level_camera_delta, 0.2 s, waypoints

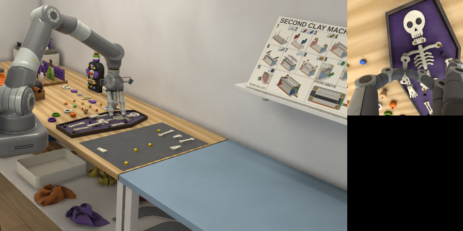R -254 737 2113, 0 100 0, 35 0 -94, 4, tips 0 -15 158, 30 114 166, 0 12 160, -30 111 168. Base. Camera 786, 3 34 94, 100 -7 0

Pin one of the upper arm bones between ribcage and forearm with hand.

R500505500500500500496t500503498i500504497m500497498r500500500 B500500500
